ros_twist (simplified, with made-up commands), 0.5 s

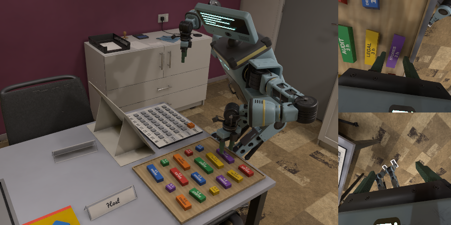R 335 -333 230, 0 1 -100, -35 -94 -1, 110. L 305 477 55, -1 0 -100, -94 -34 1, 48. Base. Camera 839 1611 945, -18 -85 -50, -98 19 4

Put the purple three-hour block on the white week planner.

right_twist: {linear: {x: 0.000, y: 0.000, z: 0.000}, angular: {x: 0.00, y: 0.00, z: 0.00}}
right_gripper: {position: 0.110}
left_twist: {linear: {x: 0.003, y: -0.001, z: -0.045}, angular: {x: 0.00, y: 0.00, z: -0.09}}
left_gripper: {position: 0.048}
cmd_vel: {linear: {x: 0.000, y: 0.000}, angular: {z: 0.000}}
